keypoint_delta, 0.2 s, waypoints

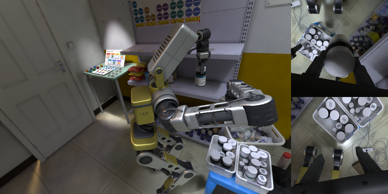R 389 592 600, -1 100 0, 43 0 -90, 70. L 303 378 834, 1 100 0, 13 0 99, 56. Base. Camera 1448, -8 53 84, 99 15 0

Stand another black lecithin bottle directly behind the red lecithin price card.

R517561511494500495510500504 L500499500499501490501501510 B500500500
